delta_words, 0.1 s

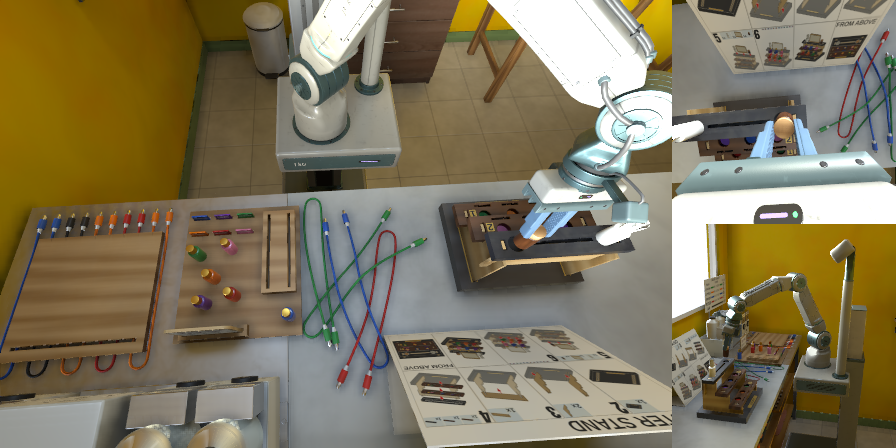R 355 478 198, 1 96 -26, -100 0 -6, 27. Base. Camera 740, 1 92 40, 100 -1 0

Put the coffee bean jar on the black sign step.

R right 5 down 12 away 1 tipaway 0 close 27 B500500500
